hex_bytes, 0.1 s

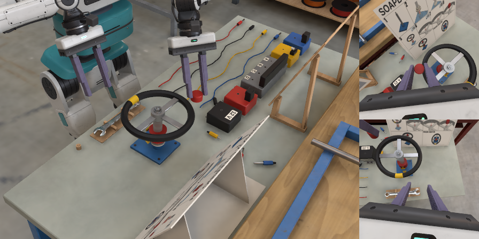R -211 782 970, 28 91 -32, -75 0 -66, 56. L 78 787 965, 15 88 -45, -95 0 -31, 35. Base. Camera 997, 2 68 73, 100 -3 0

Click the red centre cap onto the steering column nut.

80080080080080080090A81390F7B97D57FA85AFF5800800800
